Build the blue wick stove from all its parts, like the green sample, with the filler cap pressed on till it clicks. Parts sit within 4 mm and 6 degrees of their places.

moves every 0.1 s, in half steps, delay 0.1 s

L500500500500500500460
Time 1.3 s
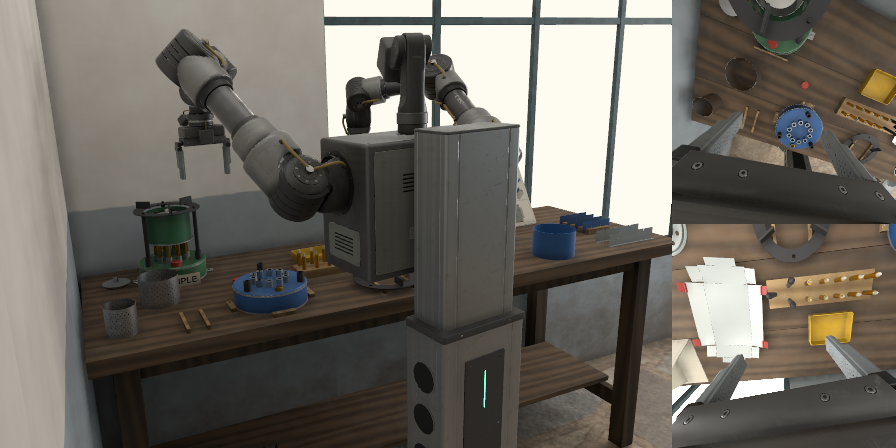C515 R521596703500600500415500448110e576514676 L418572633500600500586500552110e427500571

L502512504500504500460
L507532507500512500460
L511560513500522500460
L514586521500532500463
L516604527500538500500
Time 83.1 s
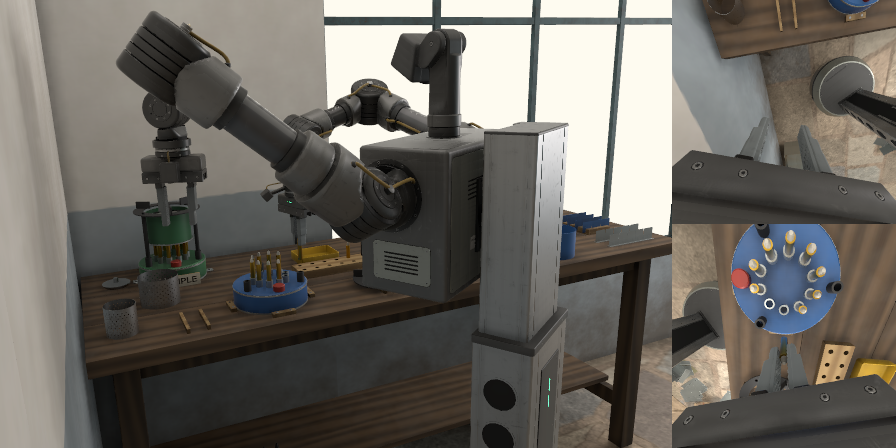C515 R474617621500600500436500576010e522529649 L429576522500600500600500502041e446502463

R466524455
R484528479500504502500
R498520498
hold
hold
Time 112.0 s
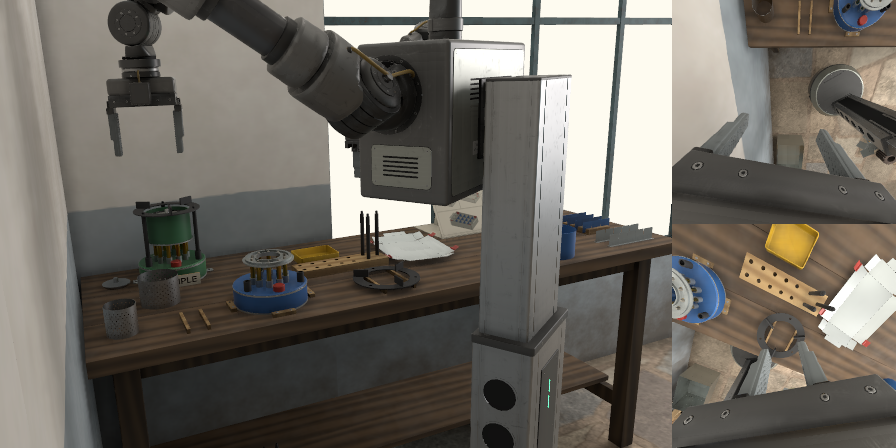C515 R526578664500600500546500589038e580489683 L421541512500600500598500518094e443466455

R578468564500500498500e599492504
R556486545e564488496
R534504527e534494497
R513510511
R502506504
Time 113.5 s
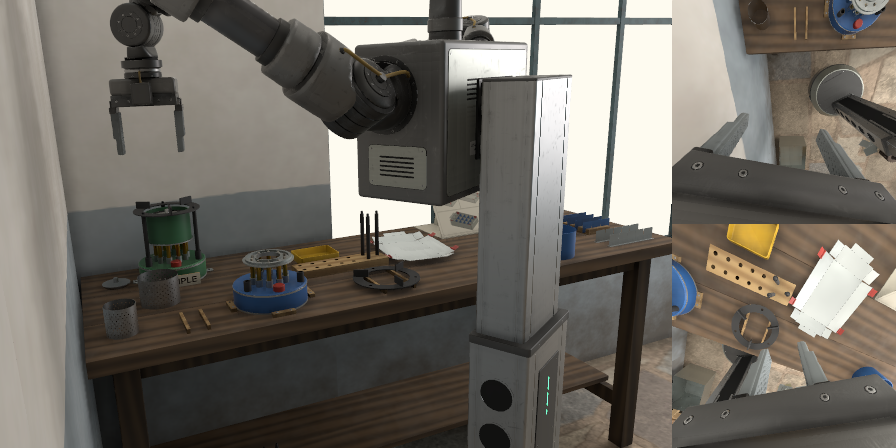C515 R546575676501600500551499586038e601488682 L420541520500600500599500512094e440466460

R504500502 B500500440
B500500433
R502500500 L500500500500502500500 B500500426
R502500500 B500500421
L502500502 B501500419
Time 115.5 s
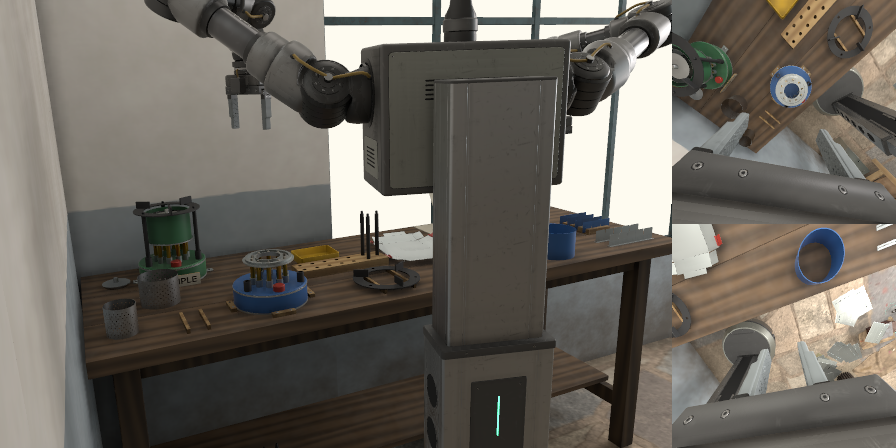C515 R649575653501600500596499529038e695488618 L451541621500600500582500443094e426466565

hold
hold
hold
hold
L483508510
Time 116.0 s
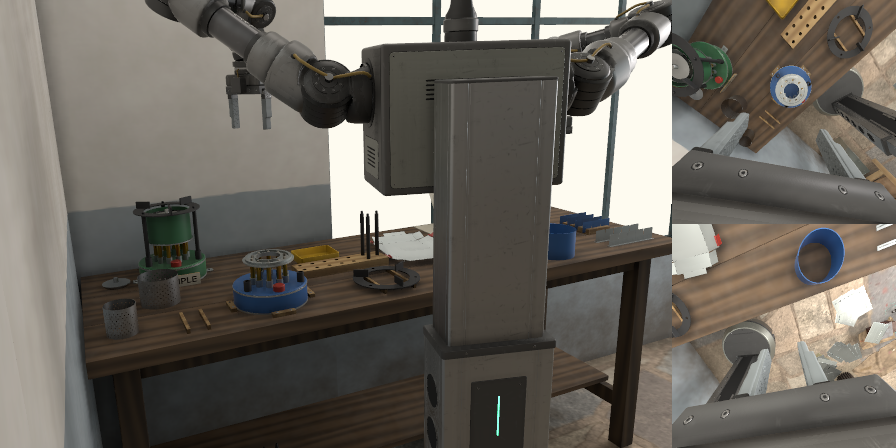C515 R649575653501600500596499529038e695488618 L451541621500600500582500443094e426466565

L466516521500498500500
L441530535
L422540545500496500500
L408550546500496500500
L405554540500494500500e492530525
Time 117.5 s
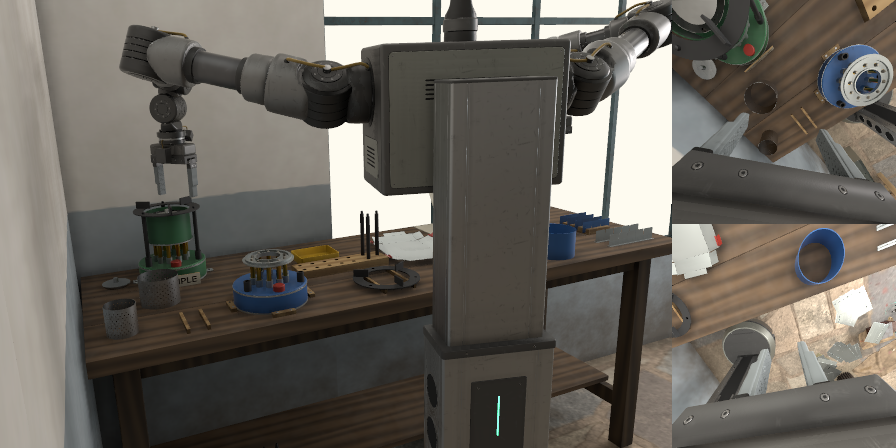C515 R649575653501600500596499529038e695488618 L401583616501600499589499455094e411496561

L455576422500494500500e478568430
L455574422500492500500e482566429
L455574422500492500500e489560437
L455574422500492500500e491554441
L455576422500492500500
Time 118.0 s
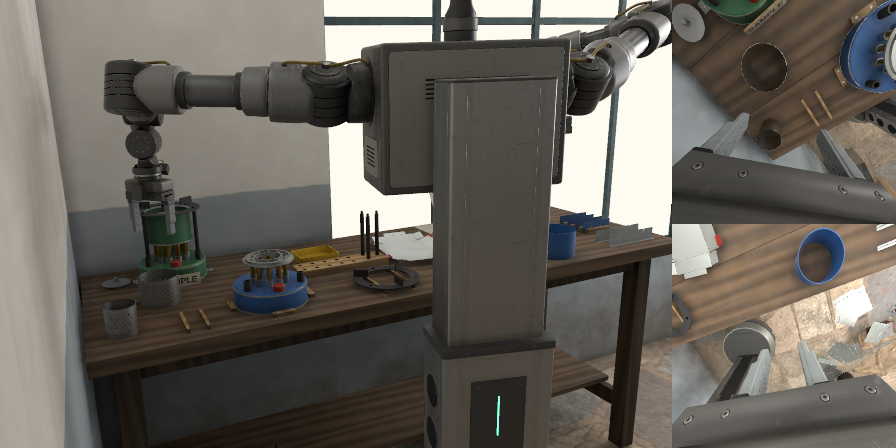C515 R649575653501600500596499529038e695488618 L388604595501600500592499461094e405516541

L455574422500492502500
L455574422500494502500
L457576421500494500500
L460576431502494500500
L467576443500494500500
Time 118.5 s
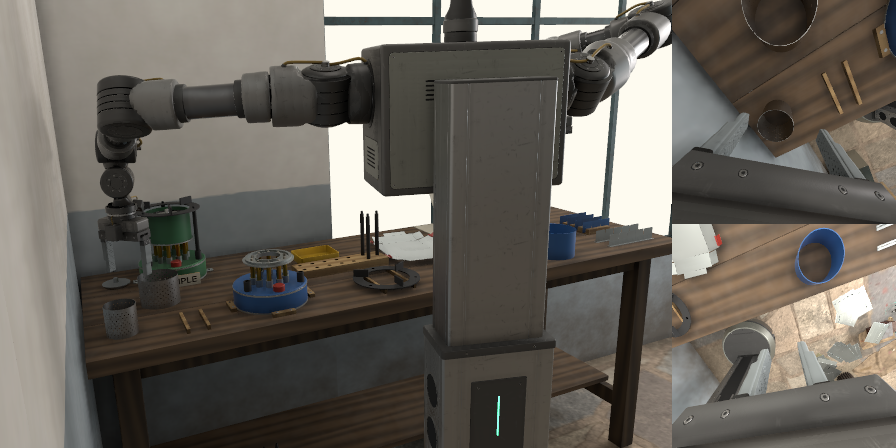C515 R649575653501600500596499529038e695488618 L378621578501600500594499466094e405521532

L479562466
L491544485
L498522498
L502508500
hold
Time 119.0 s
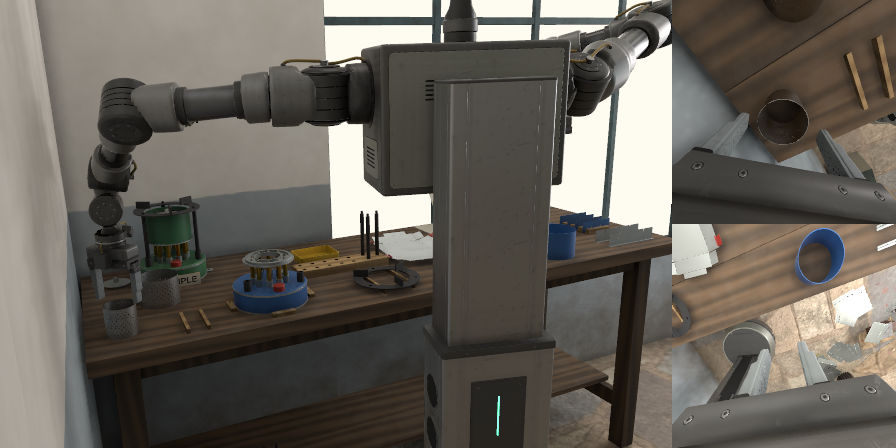C515 R649575653501600500596499529038e695488618 L375633571501600499595499468094e405523535

hold
hold
L498518500502500502500
L498534500
L498542498
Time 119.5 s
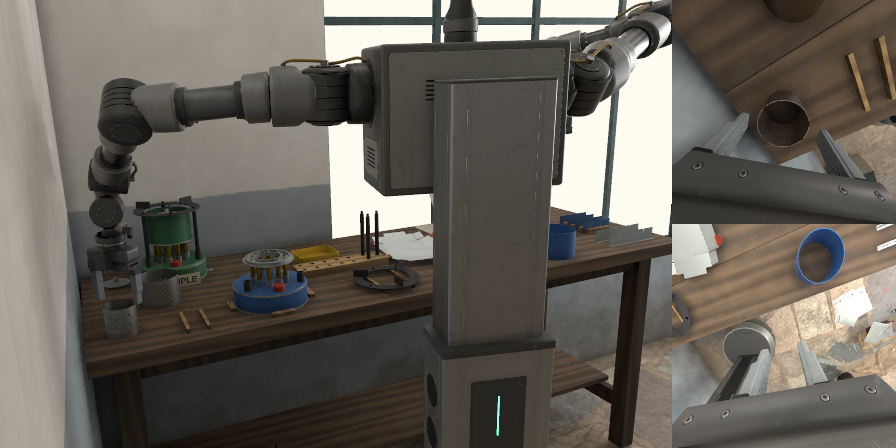C515 R649575653501600500596499529038e695488618 L375636571500600500595500468094e405524536

L498536500e502518522
L500522500e501514510
Le500510500
hold
L500498498500500500460
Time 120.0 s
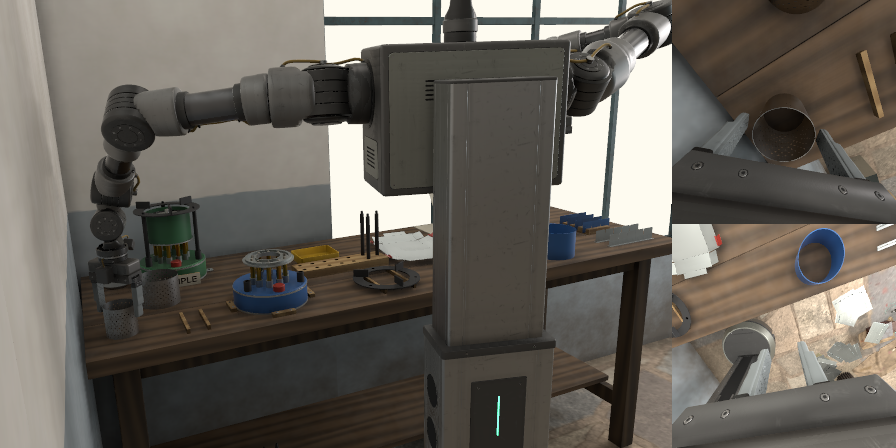C515 R649575653501600500596499529038e695488618 L374641571500600500595500468094e405527539

L500498500500500500460
L500500500500500500460
L502500500500500500460
L502500500500500500460
L500500500500500500490
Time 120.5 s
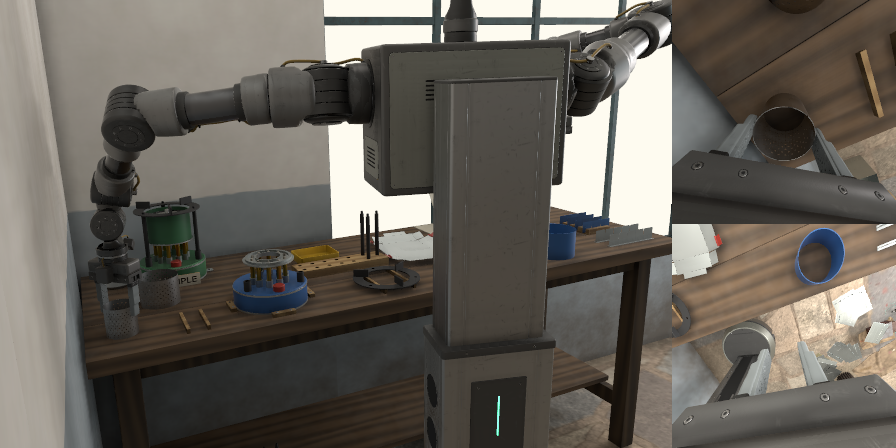C515 R649575653501600500596499529038e695488618 L374641571500600501595500468073e405527539

L500496500500500500490
L502480500500500500490
L506460503
L523436512502500500500
L546424524502502500500
L571432534502504498500
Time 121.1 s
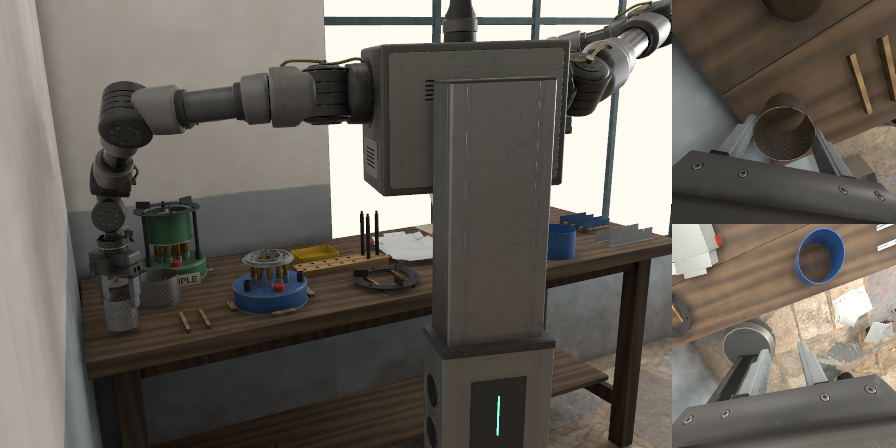C515 R649575653501600500596499529038e695488618 L376634572500600501595501468073e405524533

L588448545502506498500
L599458552504506498500
L599462554504506498500
L599462550504506498500
L599462550504506498500
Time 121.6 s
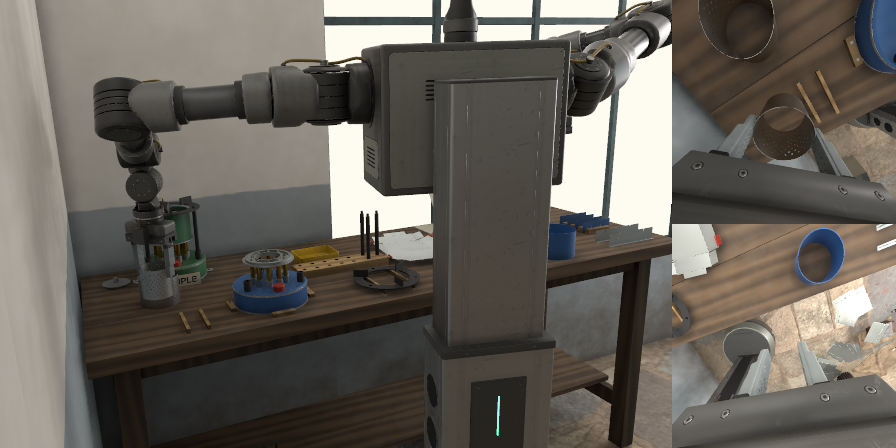C515 R649575653501600500596499529038e695488618 L397620583500600504593501464073e406522528

L601462550504506498500
L601462552504508496500
L599462552504508496500
L599462552504506496500
Re500500500 L599462550504506498500e502482570
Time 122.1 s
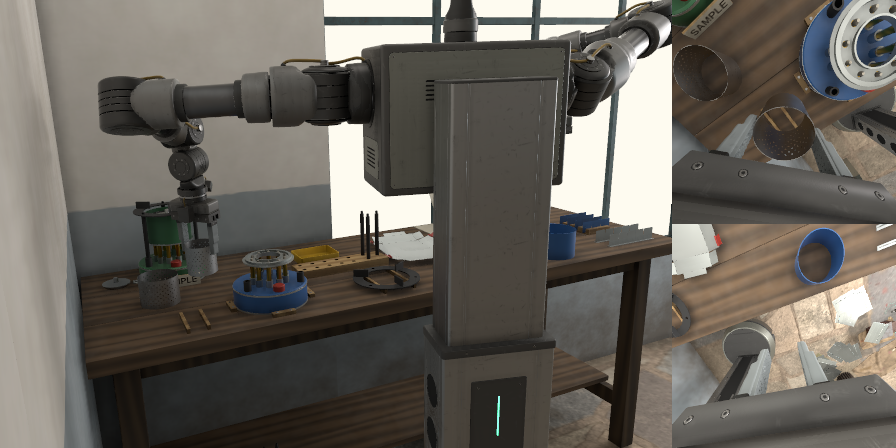C515 R649575653501600500596499529038e695488618 L421611595502600507591501458073e405521536

L599462550504506498500
L597460552504506498500
L596466548504506498500
L588490545504506498500
L578516539
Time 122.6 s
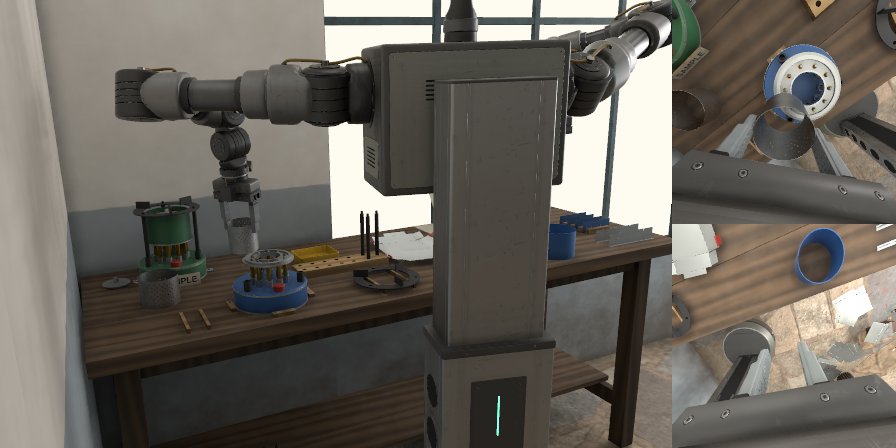C515 R649575653501600500596499529038e695488618 L448601609504599510589501454073e408516560

L548532524502504498500e517504557
L521532510e506508524
L502522502
hold
hold
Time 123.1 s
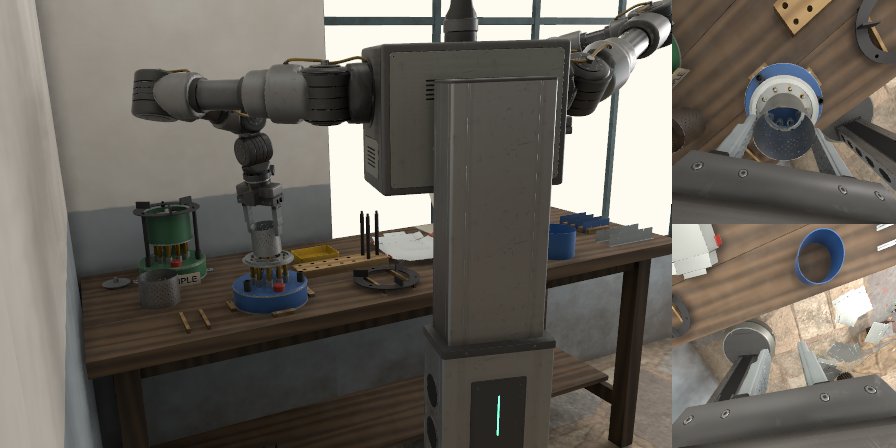C515 R649576653501600500596499529038e695488618 L456607614505599511588501452073e410518568

L500500500
hold
hold
L502504498
L502506496
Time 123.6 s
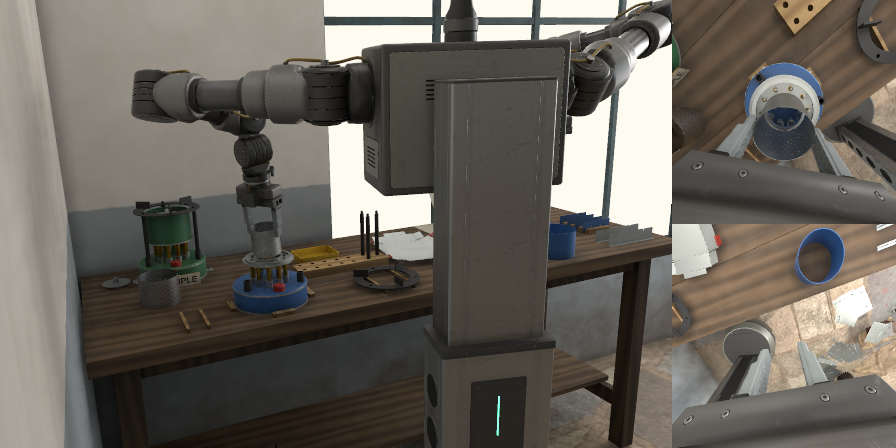C515 R649575653501600500596499529038e695488618 L456607614505599511588501452073e410518568

L502508496
L500506500
L502504504
L503504506496498500500
L503506506492498505500
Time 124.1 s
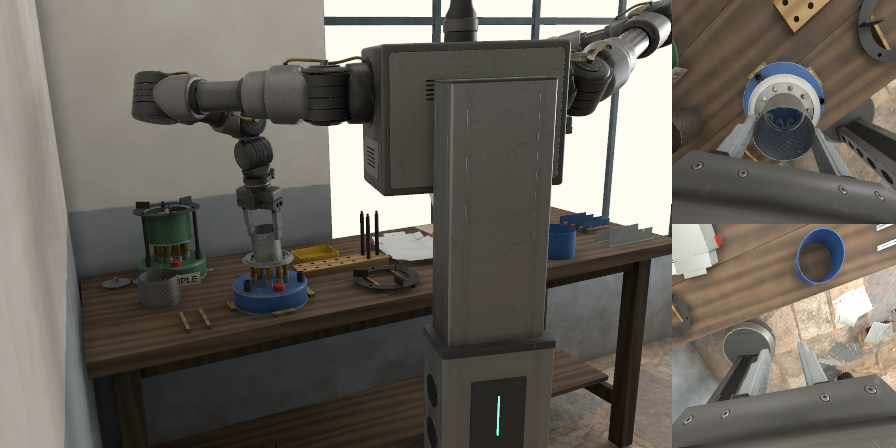C515 R649575653501600500596499529038e695488618 L457609613505599511588501452073e410519569

L502508504489500507500
L504508504489500507500
L504508504487500507513
L502506502490500505500
L500504502
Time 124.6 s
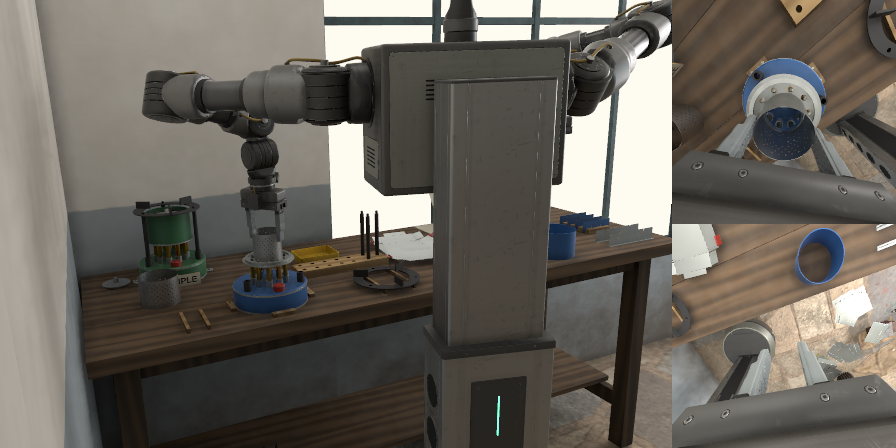C515 R649575653501600500596499529038e695488618 L458611615500600501588501452085e415518579

hold
hold
hold
hold
L500496500
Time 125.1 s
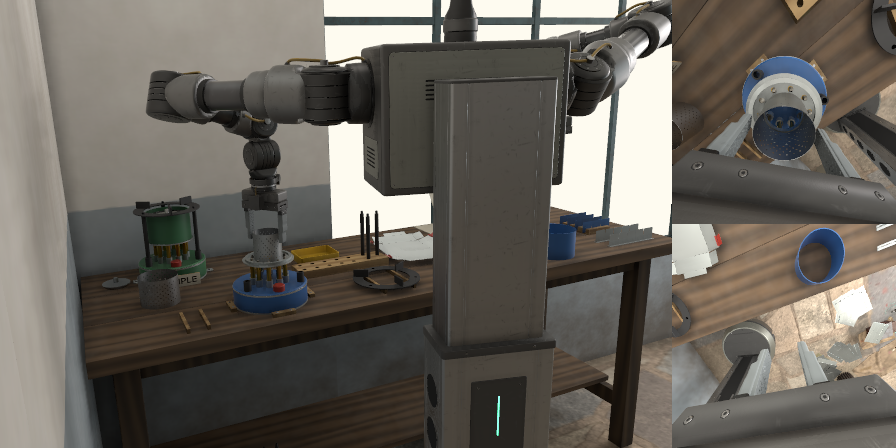C515 R649575653501600500596499529038e695488618 L457611615500600501588501452086e415519579

L500478500
L498456500e502462498
L490428501e499438488
L474414502500500500524e496426474
L440438501e486452453
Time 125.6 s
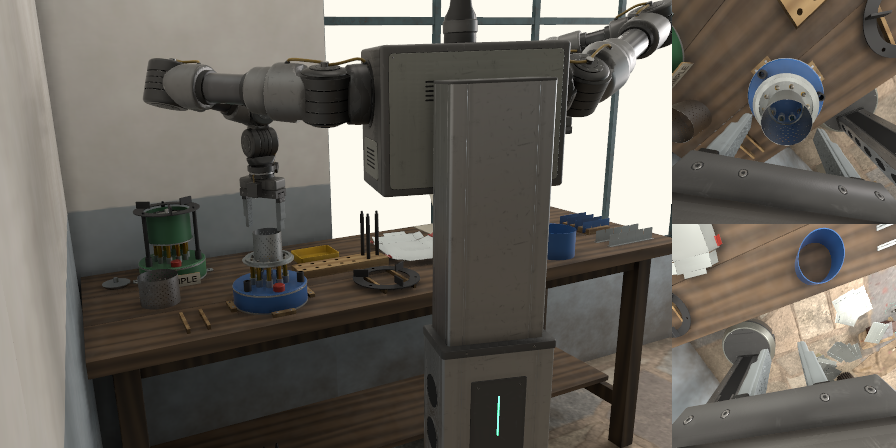C515 R649576653501600500596499529038e695488618 L456601615500600501588501452086e415512578

L408478504
L390520503498500500500
L386538506
L388548506
L392546507
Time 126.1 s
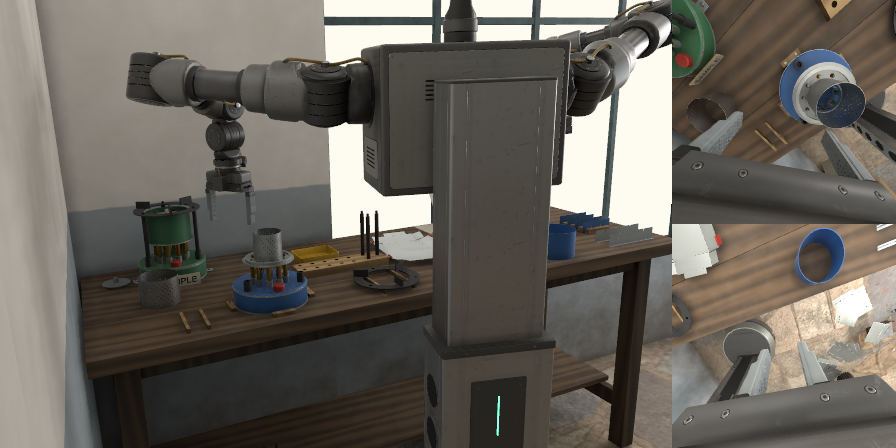C515 R648575653501600500596499529038e695488618 L430601616500600500588500452110e409510564

L392546507e495518486
L392546505e498514496
L390546505e500524504
L388548506e503534512
L390548507e508532523
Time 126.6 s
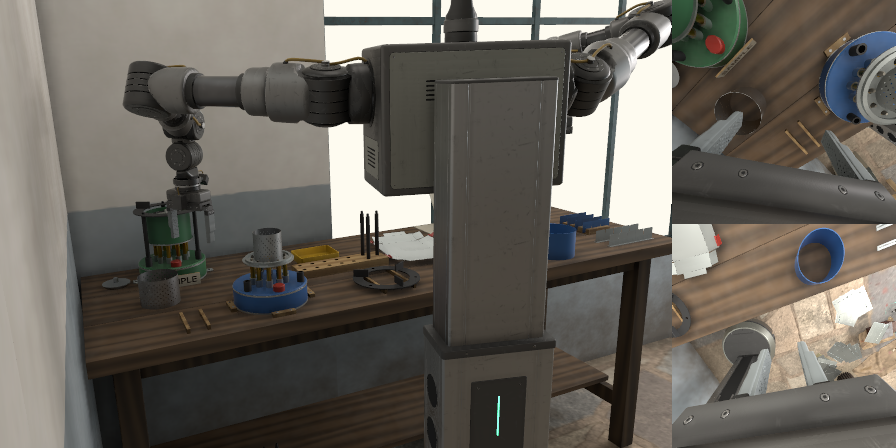C515 R649575653501600500596499529038e695488618 L406612618500600500588500452110e409514563

L396552507
L414562507
L434572506
L462566503
L484552501
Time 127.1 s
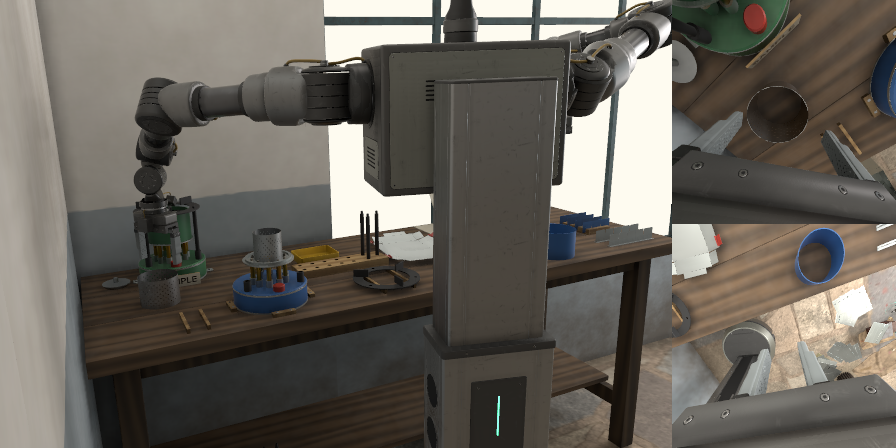C515 R649575653501600500596499529038e695488618 L385626619500600500588500452110e412523572

L496528502
hold
hold
hold
L502500500
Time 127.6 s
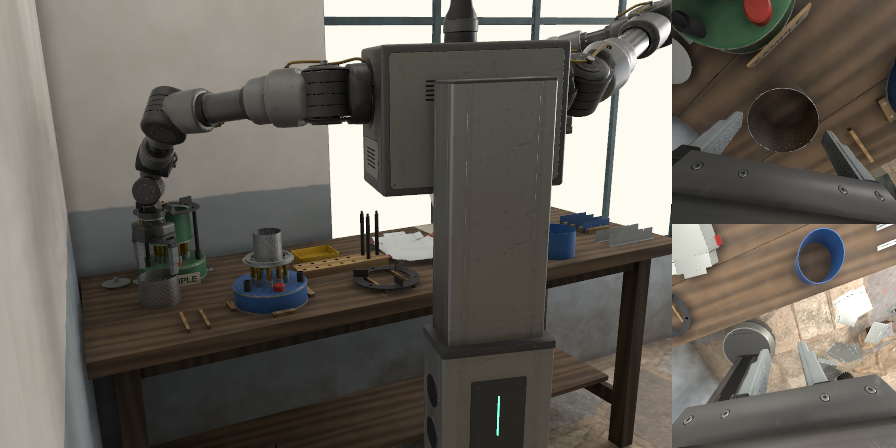C515 R649575653501600500596499529038e695488618 L384631619500600500588500452110e413528575

hold
hold
L498518500
L498534500
L498542500
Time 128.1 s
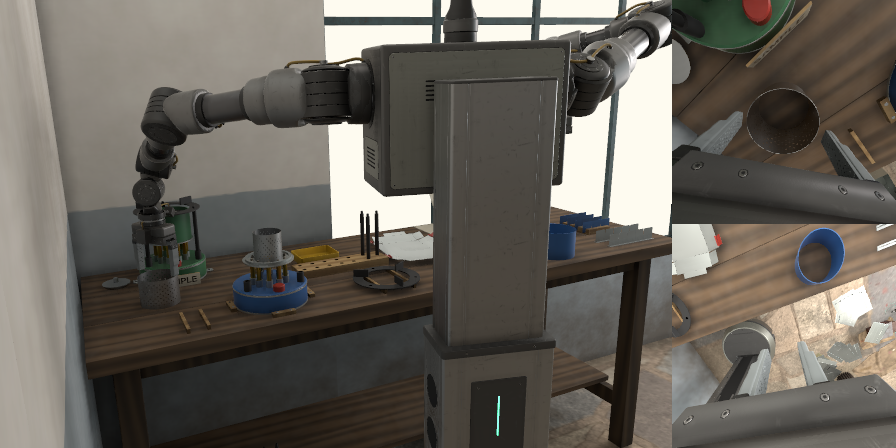C515 R649575653501600500596499529038e695488618 L383633619500600500588500452110e413529575

L498536500
L500522500
hold
L500498500500500500500
L500498500500500500460
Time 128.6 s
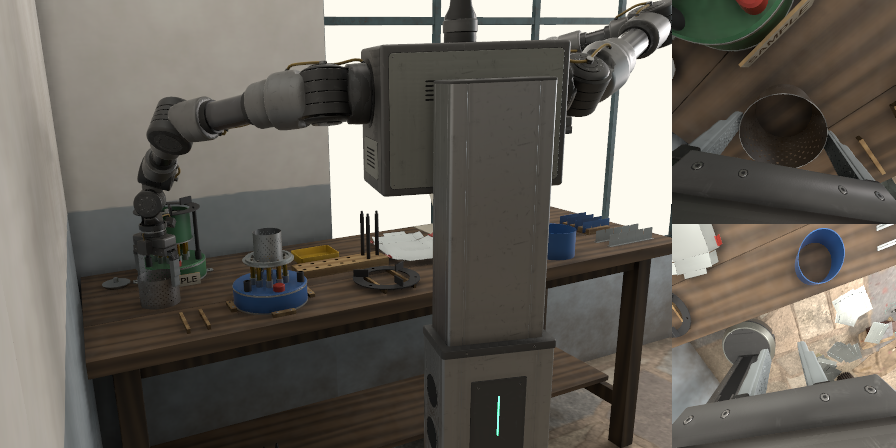C515 R649575653501600500596499529038e695488618 L383639619500600500588500452110e415534578

L500500500500500500460
L500500500500500500460
L500500500500500500490
L500496500500500500490
L500480500500500500490
L500456500
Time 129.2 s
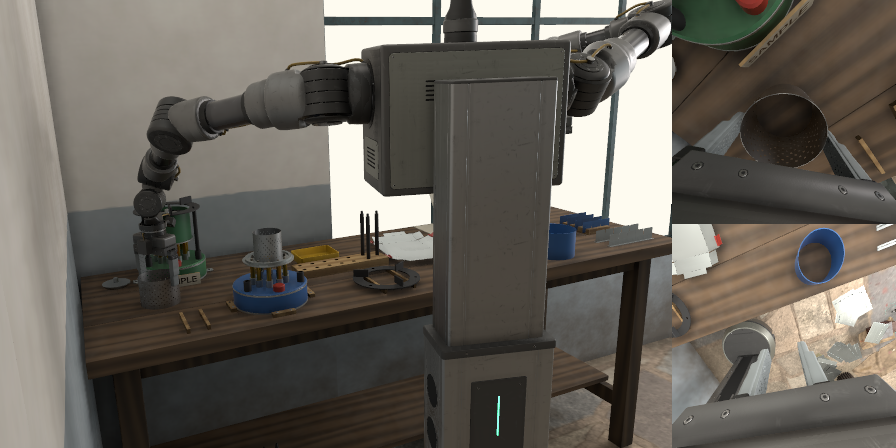C515 R649575653501600500596499529038e695488618 L383639619500600500588500452104e415533577

L506426499
L514402499
L526392498
L538390497
L552398496
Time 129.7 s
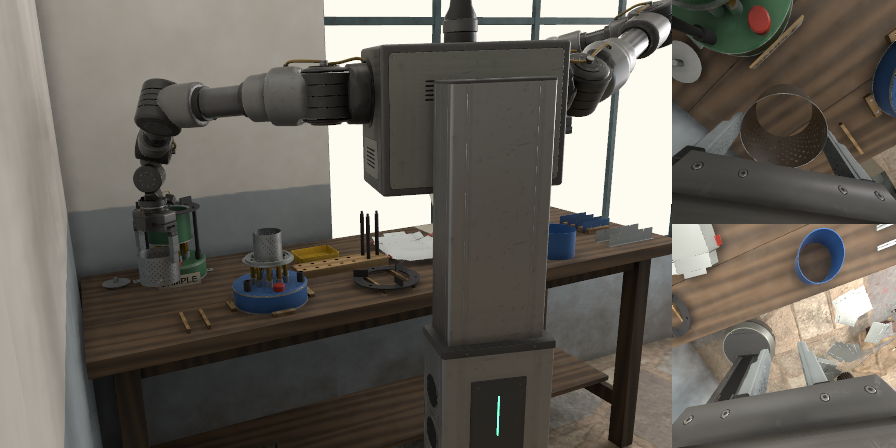C515 R649575653501600500596499529038e695488618 L386621619500600501588501452104e411522570

L564404496
L576416495
L588424496e496464476
L600436493e499462484
L608446495e501462494
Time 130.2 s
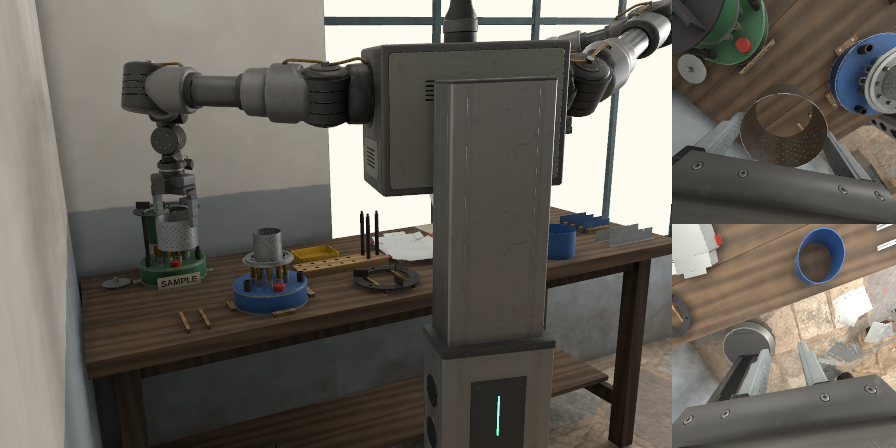C515 R649575653501600500596499529038e695488618 L402598618499600501588501452104e408512560

L612458492e504466504
L612466494e507470515
L614468494e512462525
L616468492e515462533
L614468492e520462540
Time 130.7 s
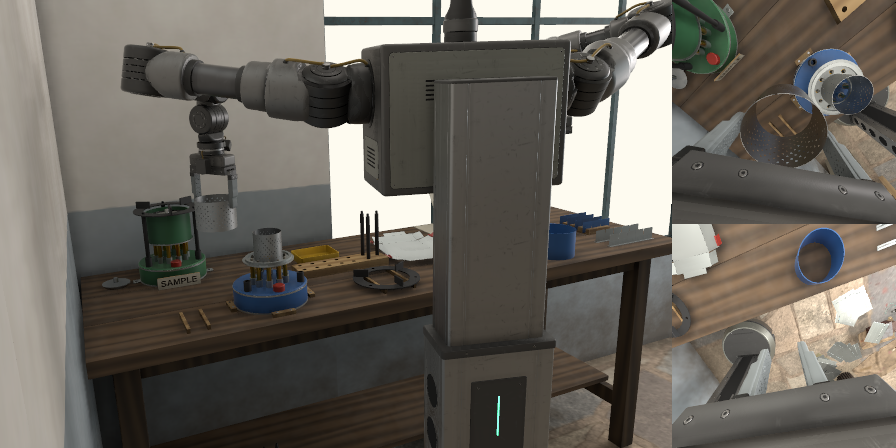C515 R649575653501600500596499529038e695488618 L429587617499600501588501452104e409504562

L614474492e524460548
L604496495e527464554
L590520494e527482558
L558538495e516502543
L526538498e508512525
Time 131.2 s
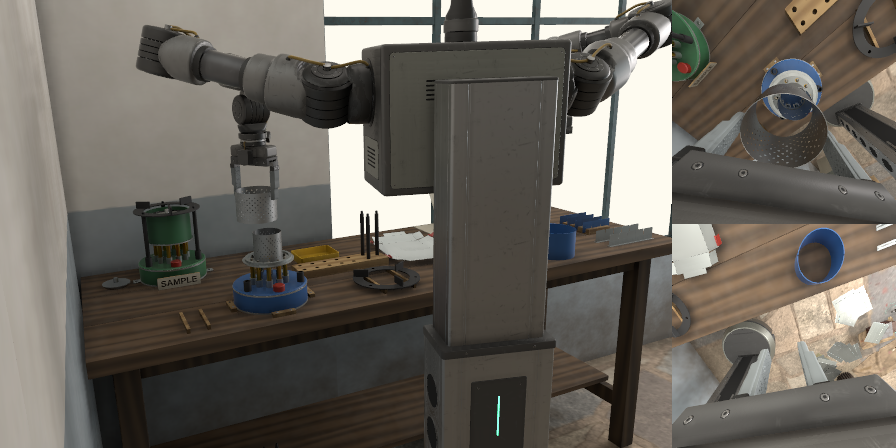C515 R649575653501600500596499529038e695488618 L454584615499600500588501452104e415495574

L506526499
hold
hold
hold
hold
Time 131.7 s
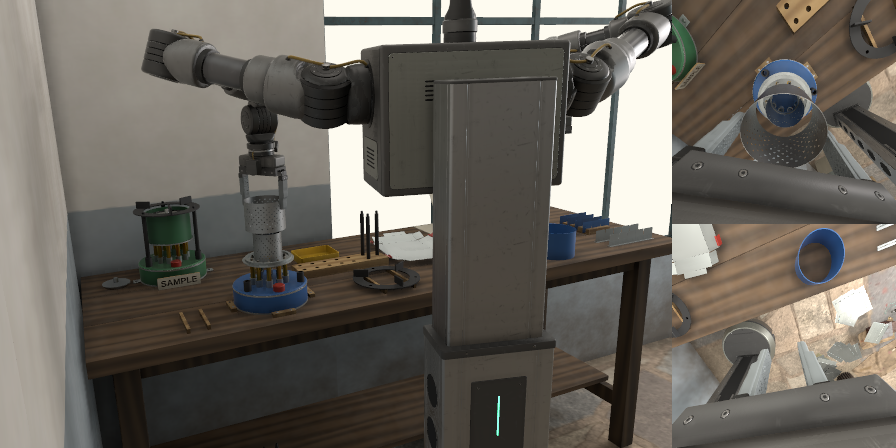C515 R649575653501600500596499529038e695488618 L457589615500600500588500452104e417497577

hold
L500518500502500498500
L502540498506500497500
L500560496508500497500
L500568496510500495500
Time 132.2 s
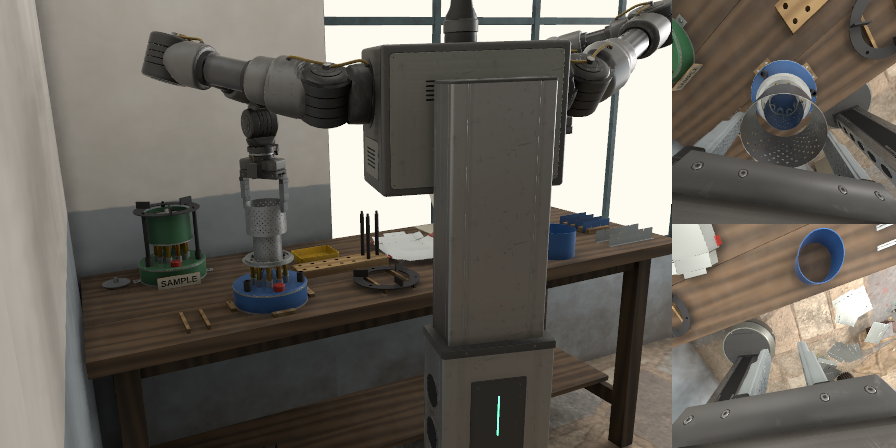C515 R649575653501600500596499529038e695488618 L458595615501600502588500452104e415502577

L498560496508500495500e485552485
L498544496508500495500e488544483
L500522498e493526489
hold
L502498502
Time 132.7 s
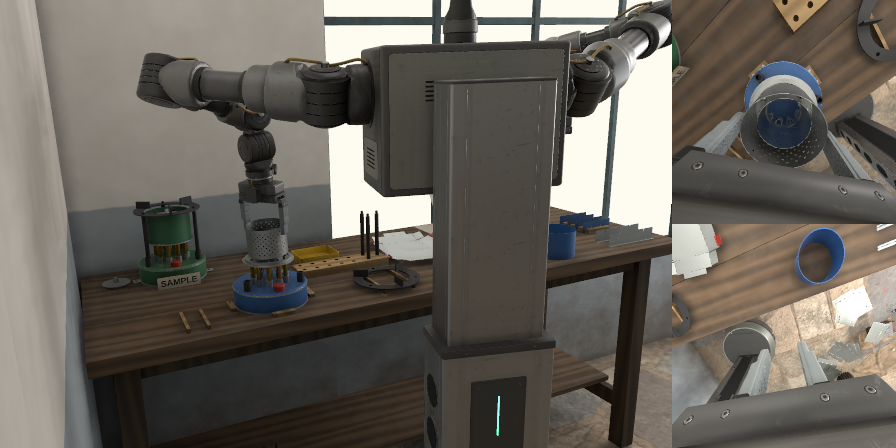C515 R649575653501600500596499529038e695488618 L457606614504600507588500452104e413510574

hold
L500500500
L498502500
L498506500
L498508500
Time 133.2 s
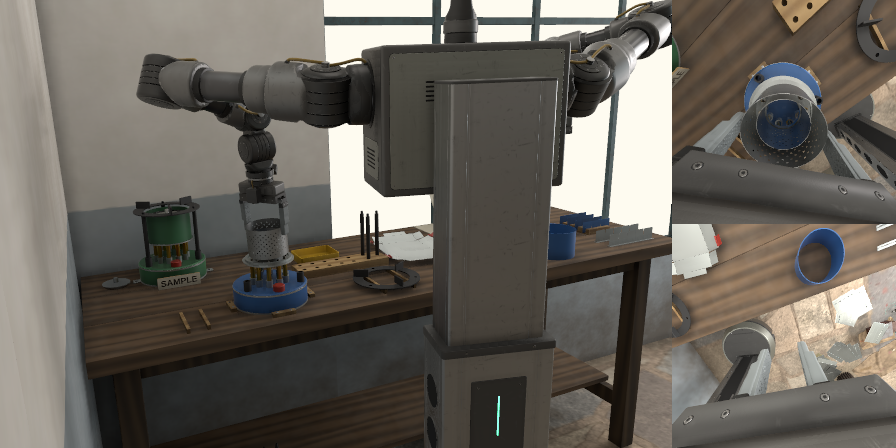C515 R649575653501600500596499529038e695488618 L457606614504600508588500452104e413510574

L500508500
L500506498
L498502496
L498502496498498502500
L500504500494498505500
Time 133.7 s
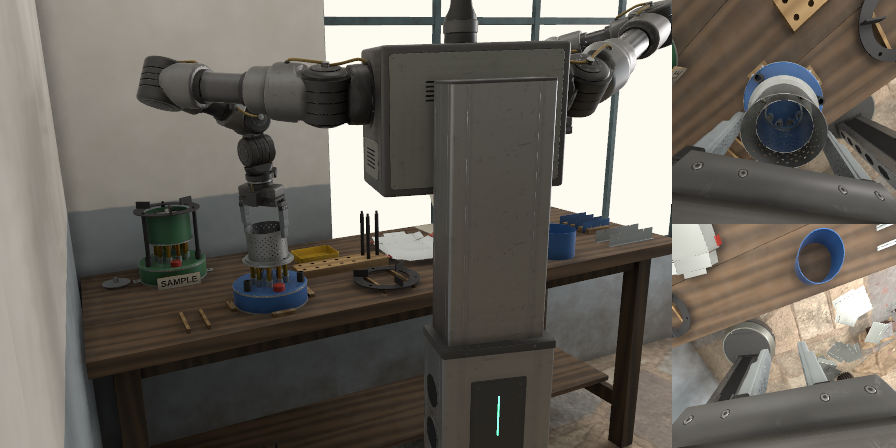C515 R649575653501600500596499529038e695488618 L457608614504600507588500452104e413511574

L502508504492500505500
L505508506492500505500
L505508506492500505510
L504506504492500503500
hold
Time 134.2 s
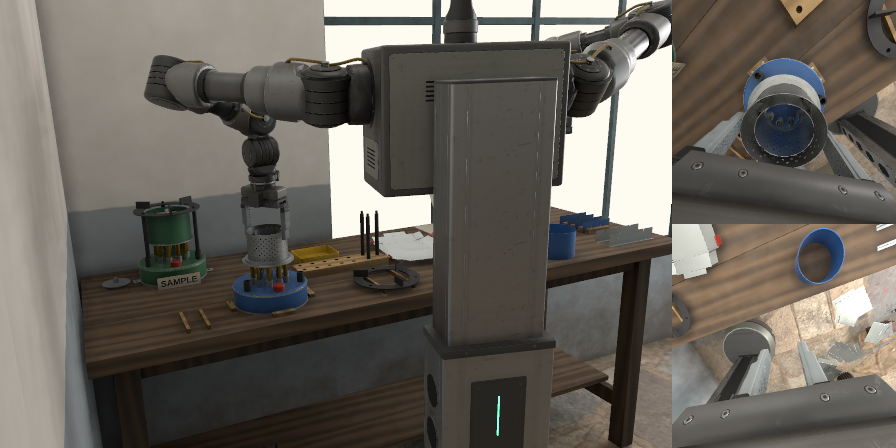C515 R649575653501600500596499529038e695488618 L458609615500600502588501452105e416511580

hold
hold
hold
R500502502500500500480 L500496500
R503514516 L500478500
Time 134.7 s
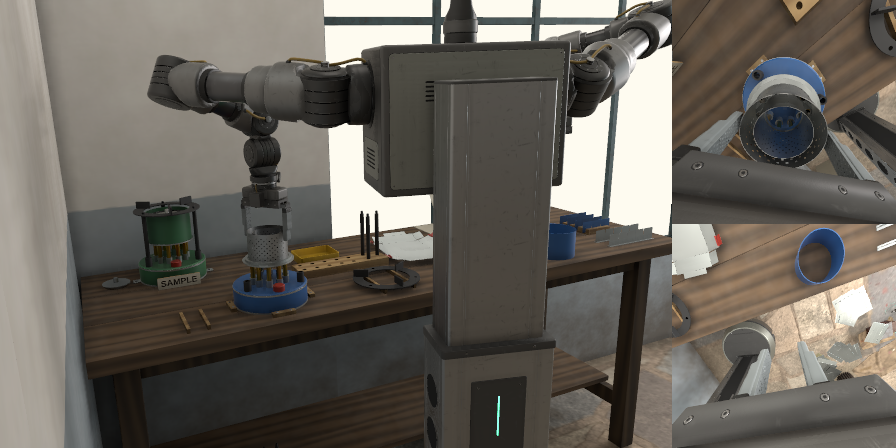C515 R649575653501600500596499529038e695488618 L458610615500600500588500452110e417511582

R509530533500498500500 L500456500
R515552557500496500500 L500426502
R519568577500496500500 L498402502e498442478
R520576587500496500500 L495388506e500432474
R520578591502494500500e466554549 L489388511e504426474
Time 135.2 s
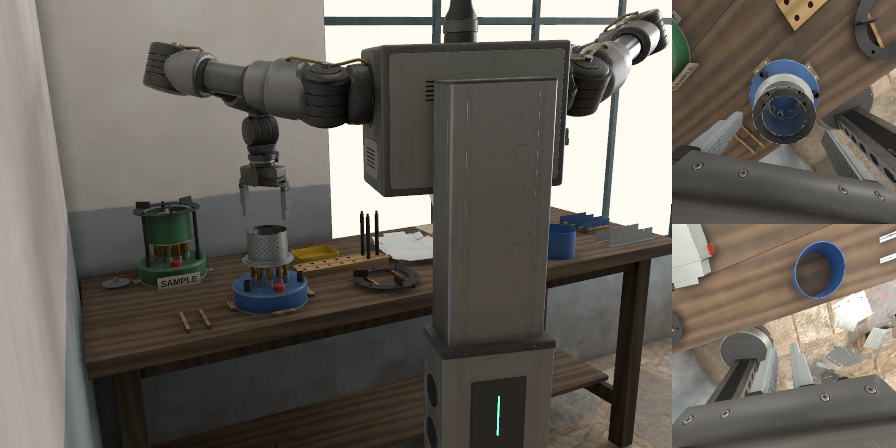C515 R652588667501600499595500532018e689495627 L457591616500600500588500452110e416500577

R520584587502494502500e466566547 L478396520e508430475
R519590581502496502500e466574543 L468414527e508446481
R516598571502496500500e459574542 L472456524
R511606559 L481496516
R508608543502498500500 L491514507
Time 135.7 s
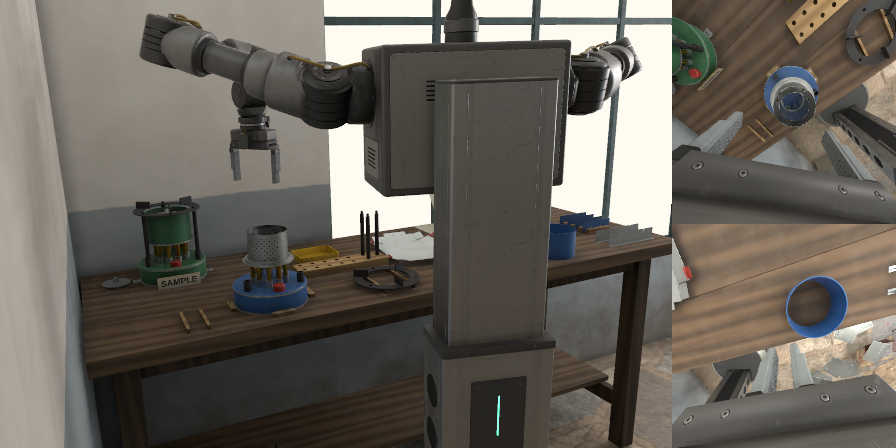C515 R656611686500600499593500536018e679512638 L452575620500600500588500452110e417490573

R504604528502498500500
R503582514e479568512 L500502500
R502556504
R502528500 L502500498
hold
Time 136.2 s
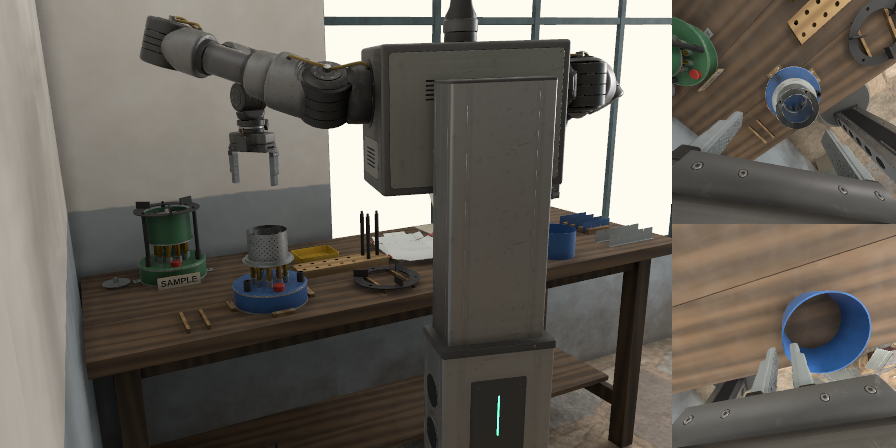C515 R657629690500600499593500536018e674525641 L451576621500600500588500452110e417491574

hold
hold
hold
R500510500
R500522500500500502500
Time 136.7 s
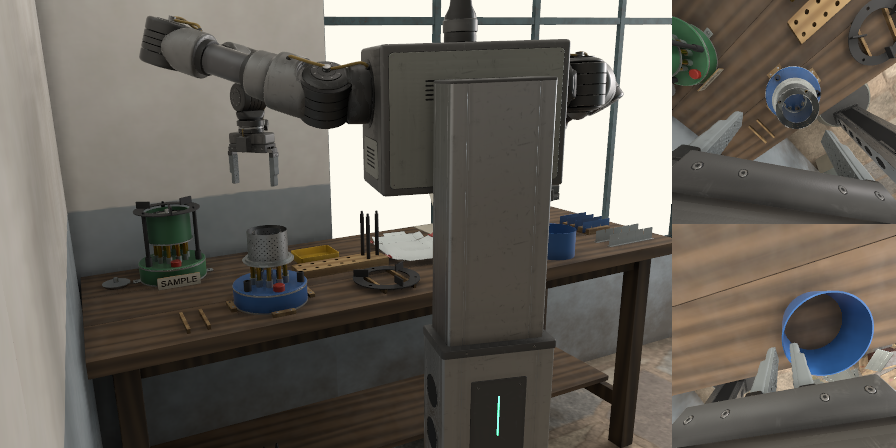C515 R657629690500600500593500536018e674526641 L451576621500600500588500452110e417491574

R498528498
R498522498
R500512500
hold
hold
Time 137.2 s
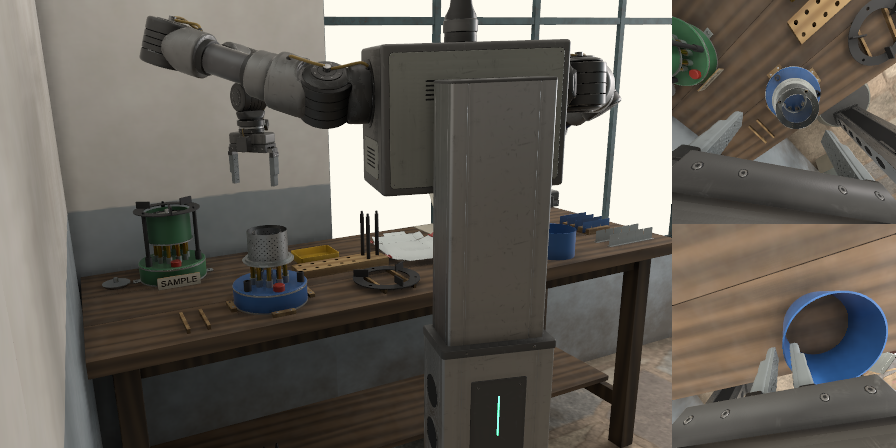C515 R657634690500600500593500536018e673529641 L451576621500600500588500452110e417491574

R500500498500500500482
hold
R500500500
hold
R500496500
R500480500
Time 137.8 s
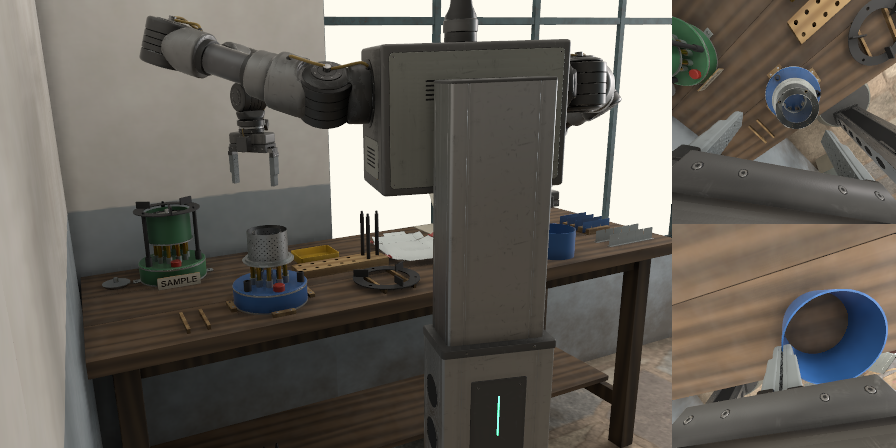C515 R657634690500600500593500536001e673529641 L451576621500600500588500452110e417491574

R498458500
R490430499
R479408494
R463398489
R446402485
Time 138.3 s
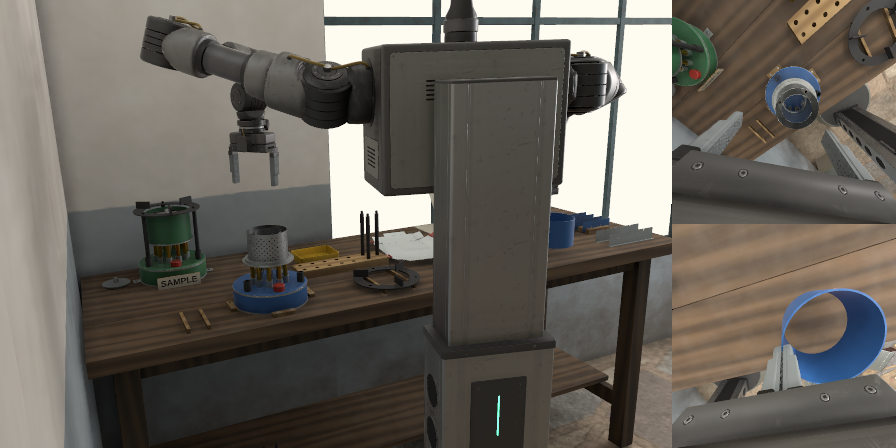C515 R654620689499600500593500536001e677519640 L451576621500600500588500452110e417491574

R430414480
R418424477
R407438474
R403444474
R401450472e453456518
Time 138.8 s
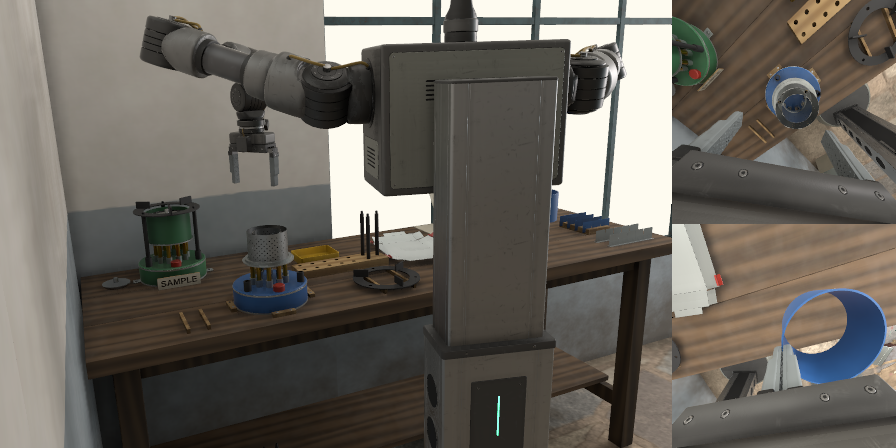C515 R638602684500600500593500536001e674510641 L451576621500600500588500452110e417491574

R401450472500500500500e441446519
R401450472e441450517
R401448472e441458515
R401448472e431454514
R401448472e427450510
